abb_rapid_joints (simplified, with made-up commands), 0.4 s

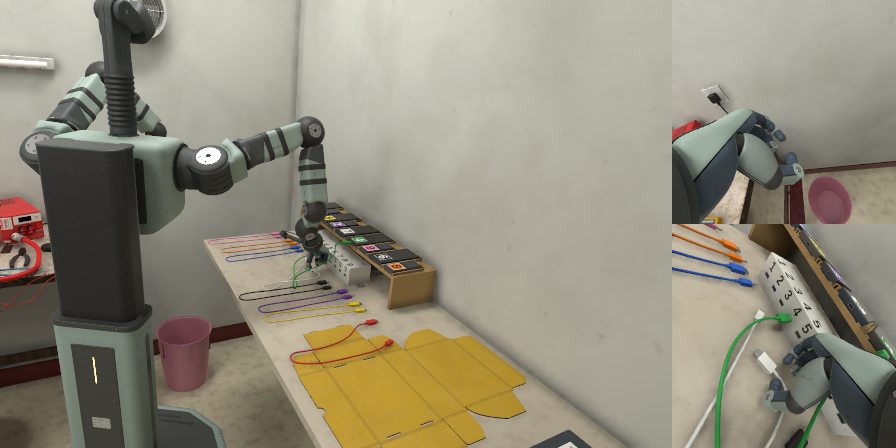R joints 123 44 -43 121 -44 35 -37, 318 -468 17, 5 10 -99, 87 -50 -1, 15, tips 14 20 91, 14 59 92, 5 36 63, -8 34 55. L joints 135 -3 25 104 40 9 71, 596 134 201, 41 -29 -87, -58 -82 0, 11, tips 15 -23 90, 14 -56 91, 6 -36 62, -8 -34 55. Torso joints 747. Base. Camera -1002 -581 647, 94 4 -33, 7 -99 8
T_ROB_R: MoveAbsJ [123.0,43.9,-43.2,121.5,-44.1,34.9,-36.8], v10, fine, tool0;
T_ROB_R: g_MoveTo 14.9;
T_ROB_R: Set_thumb [14.1,20.0,90.5];
T_ROB_R: Set_index [14.2,58.5,91.5];
T_ROB_R: Set_middle [5.5,36.4,62.5];
T_ROB_R: Set_ring [-8.3,33.8,55.2];
T_ROB_L: MoveAbsJ [135.2,-3.4,24.7,104.1,40.4,9.0,71.1], v10, fine, tool0;
T_ROB_L: g_MoveTo 10.9;
T_ROB_L: Set_thumb [14.5,-22.8,90.3];
T_ROB_L: Set_index [14.5,-56.4,91.4];
T_ROB_L: Set_middle [5.6,-36.2,61.9];
T_ROB_L: Set_ring [-8.3,-33.9,55.2];
Set_torso [747.4];
Set_base [0.0,0.0,0.0];

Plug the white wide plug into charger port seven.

T_ROB_R: MoveAbsJ [122.1,43.1,-40.3,121.3,-39.5,37.5,-30.7], v30, fine, tool0;
T_ROB_R: g_MoveTo 15.2;
T_ROB_R: Set_thumb [14.1,19.8,90.6];
T_ROB_R: Set_index [14.1,59.0,91.9];
T_ROB_R: Set_middle [5.5,36.4,62.6];
T_ROB_R: Set_ring [-8.3,33.8,55.3];
T_ROB_L: g_MoveTo 11.2;
T_ROB_L: Set_thumb [14.6,-22.0,90.3];
T_ROB_L: Set_index [14.5,-55.8,91.3];
T_ROB_L: Set_middle [5.6,-36.3,61.7];
T_ROB_L: Set_ring [-8.4,-33.5,55.1];
Set_base [0.0,-0.2,0.0];
